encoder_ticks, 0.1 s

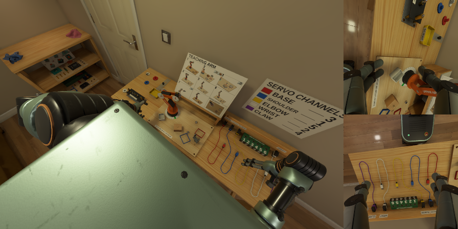R joints 5 0 107 0 -112 -90, 433 -237 221, 0 0 -100, 0 100 0, 126, tips 0 -75 146, 12 74 147, -12 74 147. L joints -45 59 99 17 -23 -127, 330 523 131, 53 12 -84, 81 20 55, 74, tips 0 46 145, 12 -45 146, -12 -45 146. Torso joints 945. Base. Camera 102 47 879, 38 34 -86, 66 -75 0
2105,2048,3264,2047,774,1024,126,0,-75,146,12,74,147,-12,74,147,1534,2716,3177,2246,1790,603,74,0,46,145,12,-45,146,-12,-45,146,945,0,0,2048

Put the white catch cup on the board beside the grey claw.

2105,2048,3264,2047,774,1024,126,0,-75,146,12,74,147,-12,74,147,1590,2688,3163,2384,1706,535,74,0,47,145,12,-45,146,-12,-45,146,945,0,0,2048
